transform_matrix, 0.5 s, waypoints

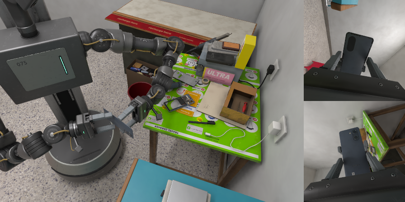R 428 178 165, 17 98 0, 0 0 -100, 72. L 460 217 164, 41 -91 0, 0 0 100, 77. Camera 905 121 818, -58 29 -76, 44 90 1
right matrix: 0.985 -0.003 0.173 0.428 -0.173 -0.003 0.985 0.178 -0.003 -1.000 -0.004 0.165; gripper: 0.072
left matrix: 0.912 0.001 0.410 0.460 0.410 0.001 -0.912 0.217 -0.001 1.000 0.001 0.164; gripper: 0.077

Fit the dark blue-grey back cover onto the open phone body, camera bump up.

right matrix: 0.985 -0.002 0.173 0.428 -0.173 0.000 0.985 0.178 -0.002 -1.000 0.000 0.165; gripper: 0.069
left matrix: 0.910 0.003 0.414 0.457 0.414 -0.002 -0.910 0.225 -0.002 1.000 -0.003 0.164; gripper: 0.088
